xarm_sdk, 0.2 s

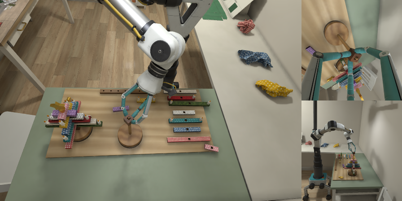R 585 -282 213, 35 -39 -86, 57 -63 52, 17, tips 0 -8 195, 17 5 198, -18 5 199. Base. Camera 823 -270 740, -51 11 -85, 6 99 9
arm.set_servo_cartesian([584.5, -281.5, 213.4, 148.8, 0.2, 42.1])
arm.set_gripper_position(84)
arm.move_thumb(0.0, -8.4, 195.3)
arm.move_index(17.5, 5.4, 198.5)
arm.move_middle(-17.7, 5.0, 198.6)
base.move(0.0, 0.0, 0.0)

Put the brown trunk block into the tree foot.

arm.set_servo_cartesian([584.9, -281.1, 167.1, 148.8, 0.1, 42.1])
arm.set_gripper_position(13)
arm.move_thumb(0.0, -5.8, 193.9)
arm.move_index(-5.5, 0.3, 190.5)
arm.move_middle(6.3, -0.1, 190.6)
